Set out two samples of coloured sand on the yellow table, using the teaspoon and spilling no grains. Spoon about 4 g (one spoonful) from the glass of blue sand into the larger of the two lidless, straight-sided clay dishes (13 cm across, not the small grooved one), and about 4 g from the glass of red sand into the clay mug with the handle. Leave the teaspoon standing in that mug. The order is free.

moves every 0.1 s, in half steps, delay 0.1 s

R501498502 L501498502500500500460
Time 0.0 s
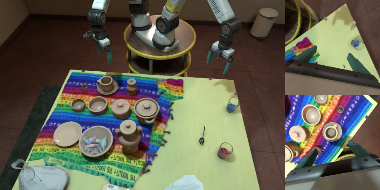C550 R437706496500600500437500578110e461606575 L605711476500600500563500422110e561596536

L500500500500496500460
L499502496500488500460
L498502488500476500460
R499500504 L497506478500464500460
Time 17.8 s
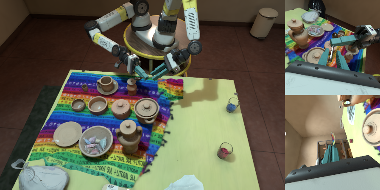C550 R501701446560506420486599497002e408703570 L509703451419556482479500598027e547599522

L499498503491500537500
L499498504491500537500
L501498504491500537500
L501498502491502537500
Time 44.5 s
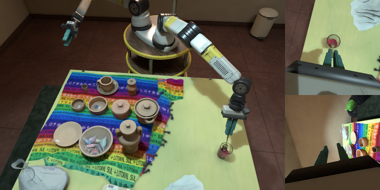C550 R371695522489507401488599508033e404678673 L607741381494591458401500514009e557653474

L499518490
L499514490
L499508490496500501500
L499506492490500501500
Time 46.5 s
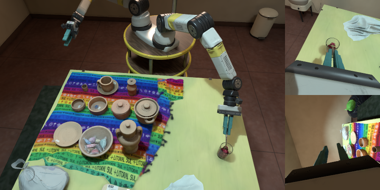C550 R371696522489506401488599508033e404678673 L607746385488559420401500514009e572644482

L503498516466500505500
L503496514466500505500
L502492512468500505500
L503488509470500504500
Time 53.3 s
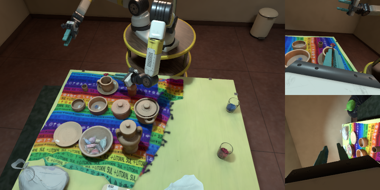C550 R371696522489506401488599508033e404678673 L451730480420536548551500586009e520628487

hold
L503500501
hold
L503498501
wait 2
L497508503492500488500
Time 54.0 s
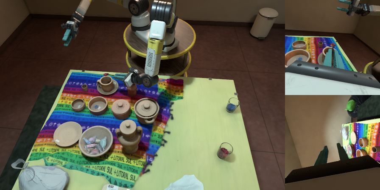C550 R371696522489506401488599508033e404678673 L451730480420536548551500586009e521628487

L492516507485498475500
L491516510481498470500
L490516508481500470500
L489514506481500469500
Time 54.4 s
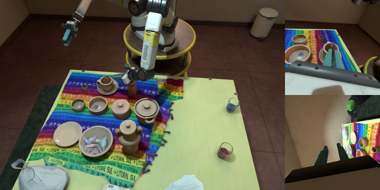C550 R371696522489506401488599508033e404678673 L450733482427554542550500586009e517622493

L490514508481500469500
L491512510483500468500
L490512508483500468500
L490512508481500470500
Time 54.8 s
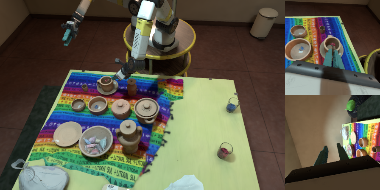C550 R371696522489506401488599508033e404678673 L447737483446578532550500586009e509613506

L488510508482500472500
L488512508484500472500
L488510508485500474500
L487510511485500474500
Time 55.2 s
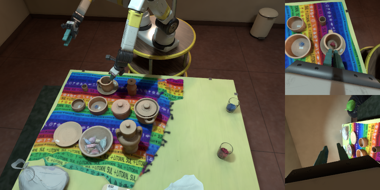C550 R371696522489506401488599508033e404678673 L444740485463591521550500586009e500609516

L485508512485500475500
L485508512486500477500
L486506509487500479500
L491504505491500486500
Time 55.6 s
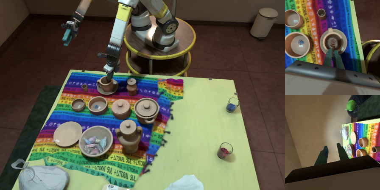C550 R371696523489506401488599508033e404678673 L440742487480597511550500586009e489610527

hold
hold
hold
L508508497504500507500
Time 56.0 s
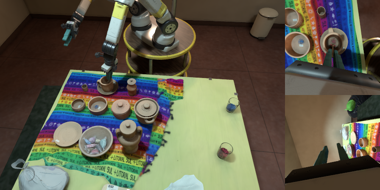C550 R371696523489506401488599508033e404678673 L439742487483598510551500586009e488610528

L513514494508500510500
L514512491506500511500
L509508495505500509500
L506504498
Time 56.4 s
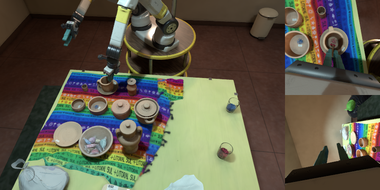C550 R371696523489506401488599508033e404678673 L441745486476596514550500586009e491611521

L504502499501500502520
hold
hold
hold
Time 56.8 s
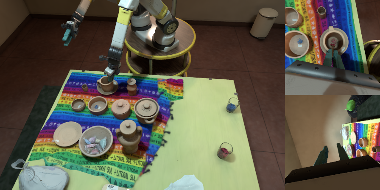C550 R371696523489506401488599508033e404678673 L441745486475596515550500586009e492611521

hold
hold
L503496501
L506488498
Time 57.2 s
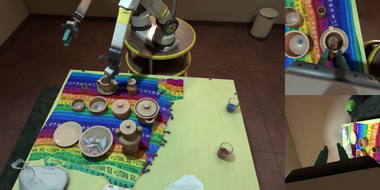C550 R371696522489506401488599508033e404678673 L441745486475596515550500586029e492611521

L509476497
L511456496
L513440495
L516424490
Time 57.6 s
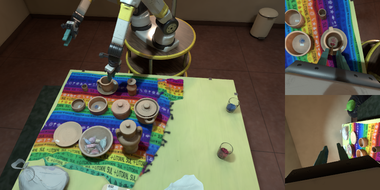C550 R371696523489506401488599508033e404678673 L443736485475596514550500586029e496607524

L516414490
L513422494
L509436497
L508456497
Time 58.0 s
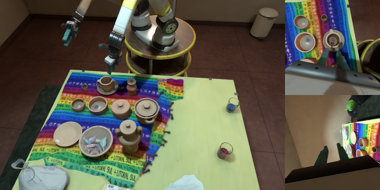C550 R371696523489506401488599508033e404678673 L445721484475596514550500586029e503602529

L506474498
L504488499
hold
hold
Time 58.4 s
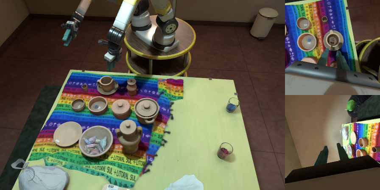C550 R371696522489506401488599508033e404678673 L446716483475596515550500586029e506600531

hold
hold
hold
hold
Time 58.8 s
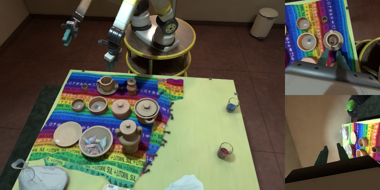C550 R371696522489506401488599508033e404678673 L446716483475596515550500586029e506600531

hold
hold
hold
hold
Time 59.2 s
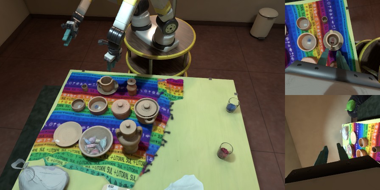C550 R371696522489506401488599508033e404678673 L446716483475596515550500586029e506600531

done
